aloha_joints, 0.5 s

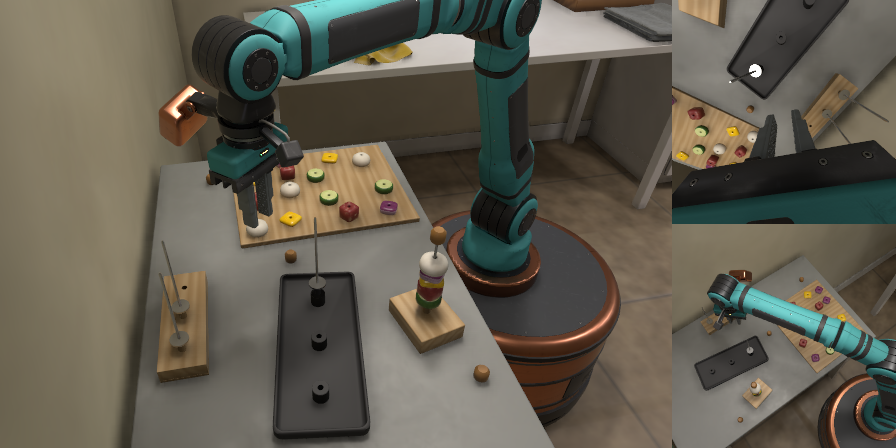R joints -48 16 73 0 91 76, 565 564 207, 0 0 -100, 46 89 0, 22. Camera 397 1142 660, 8 -78 -63, -100 -9 0
[-0.840, 0.277, 1.276, 0.004, 1.585, 1.320, 0.20]

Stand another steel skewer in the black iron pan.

[-0.814, 0.357, 1.159, -0.001, 1.618, 1.699, 0.20]
